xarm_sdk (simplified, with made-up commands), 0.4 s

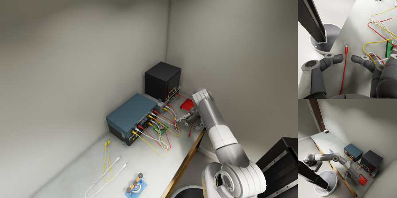R 148 -500 53, 23 67 -70, 97 -22 10, 20, tips 0 -23 158, 30 125 157, 0 21 160, -30 125 157. Base. Camera 378 272 1017, 11 -74 -67, -99 -14 -1
arm.set_servo_cartesian([147.6, -500.4, 53.2, 172.0, -44.7, 82.7])
arm.set_gripper_position(114)
arm.move_thumb(0.0, -23.1, 157.5)
arm.move_index(30.3, 124.9, 156.9)
arm.move_middle(0.0, 20.6, 159.8)
arm.move_ring(-30.3, 124.6, 156.9)
base.move(0.0, 0.0, 0.0)

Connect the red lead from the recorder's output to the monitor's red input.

arm.set_servo_cartesian([155.4, -472.9, 14.4, 172.8, -44.8, 81.3])
arm.set_gripper_position(112)
arm.move_thumb(0.0, -23.6, 158.3)
arm.move_index(30.3, 125.1, 156.8)
arm.move_middle(0.0, 20.4, 159.7)
arm.move_ring(-30.3, 124.8, 156.7)
